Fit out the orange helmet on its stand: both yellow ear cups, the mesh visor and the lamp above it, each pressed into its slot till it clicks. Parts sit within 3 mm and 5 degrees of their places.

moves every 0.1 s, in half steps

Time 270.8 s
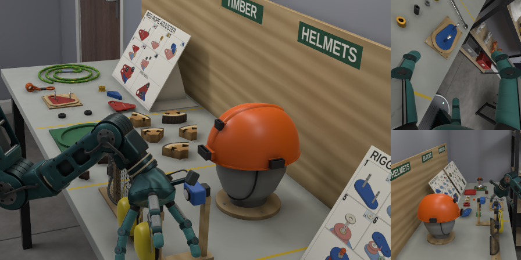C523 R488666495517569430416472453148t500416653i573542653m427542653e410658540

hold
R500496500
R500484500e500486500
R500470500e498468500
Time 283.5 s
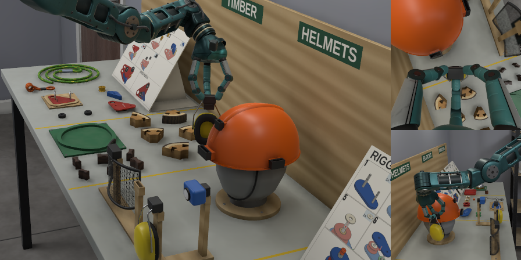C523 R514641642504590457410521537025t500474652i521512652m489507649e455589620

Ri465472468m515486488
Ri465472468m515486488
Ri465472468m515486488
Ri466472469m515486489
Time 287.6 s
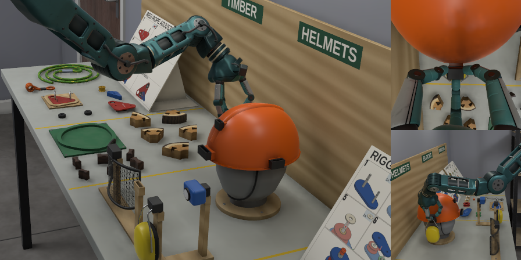C523 R528652633515595472402517505025t500474652i521512651m488507649e455607604

R500518500t501534480i467470468m510487492
R500524500t501534480i467470468m510487492
R500530500t501534480i467470469m510487493
R500532500t500532482i463479473m526485477
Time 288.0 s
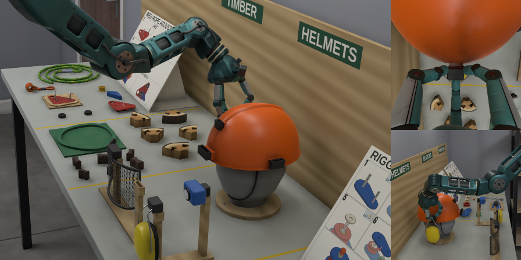C523 R528652633517595473402519505025t500475651i521512651m489507649e455606604

R500534498
hold
R502528498
R502516498
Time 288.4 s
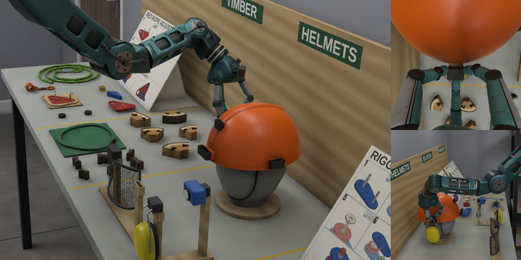C523 R528652633517595472402519505025t500474651i521512651m489506648e455607604

R502506498
R502498498
R500492498
R500492498
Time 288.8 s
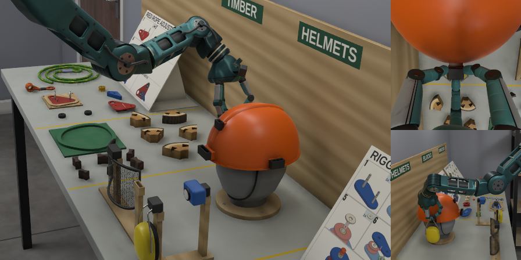C523 R528652633515595472402517505025t500475651i521512651m489506648e454607604

hold
hold
R500496500t500520491i476486486m517490488
R500498500t500504499i495497499m503498499
R498486502t500499500i501500500m499500500
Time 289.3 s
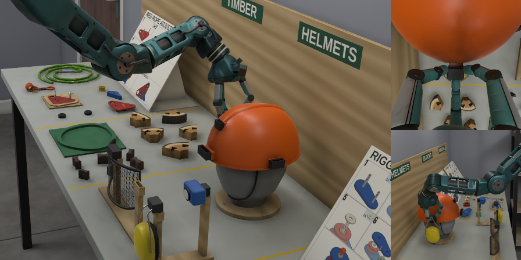C523 R528652633515595472402517505027t500473652i522513652m488507649e454607604

R498472502t500499500m499501500
R494456503500502502500t500499499i501501499m498501499
R484448498499504508500t500497500i502501500m497502500
R471444480498506514500t500491501i508505501m485509503
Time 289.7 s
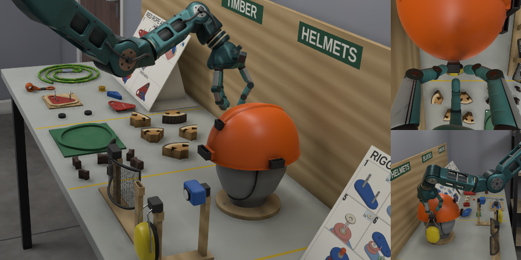C523 R525641633511595472401514507032t500471652i524514651m486508648e455605605

R459444458499510520500t500486501i513507501m479512504
R452450439500510524500t500482500i516509500m477513503
R452458423499508522500t500488500i512507500m484509501
R454470410498504516500t500495500m491505500
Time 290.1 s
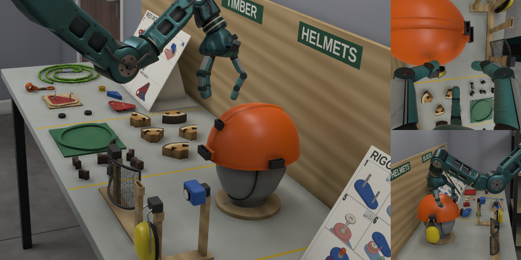C523 R515631618496596472401499513073t500453652i539523652m463522652e456607601

R457484403499500508500m495503500
R460498401504500499500
R464508396507502493500
R470514395508506489500
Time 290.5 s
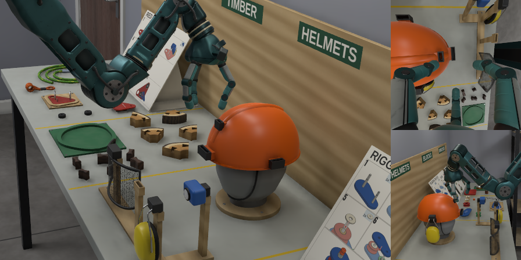C523 R508630600497597476401500513077t500453652i541523652m460523652e451618588

R472520395512510488500
R472524397514512488500
R470524399515512490500
R469526402513512490500
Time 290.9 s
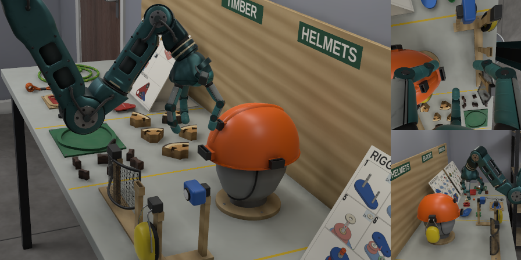C523 R501635575506599488403508523077t500453652i541523652m459523652e440628572

R467526402513514490500
R465528402513516490500
R463528405513518490500
R462530409512520488500
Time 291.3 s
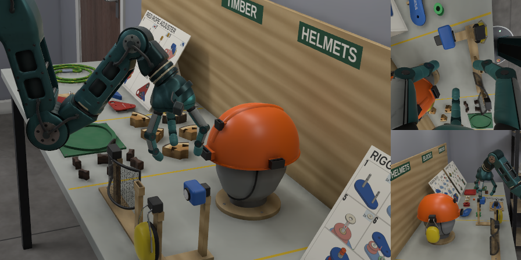C523 R493642553513599498408513536077t500453652i541523652m459523652e425633561

R462530413510522488500
R464528425508522489500
R466528436506522489500
R472528448506520489500
